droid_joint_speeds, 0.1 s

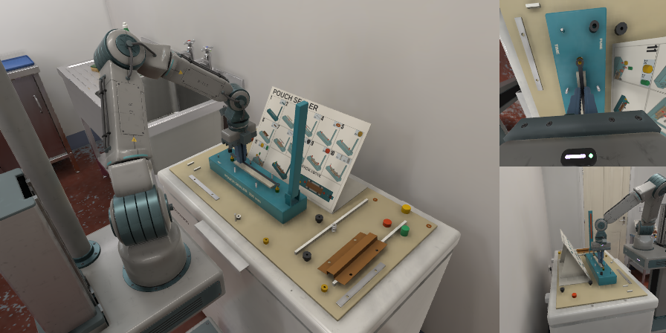R joints -70 43 -59 112 47 53 76, 477 206 102, 0 0 -100, 100 2 0, 6. Torso joints 552. Base. Camera -73 -601 764, 48 66 -58, 78 -62 -6

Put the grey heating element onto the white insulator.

[0.02, 0.02, 0.03, 0.00, 0.03, -0.03, -0.01, 0.97, 0.000, 0.000, 0.000, 0.00]
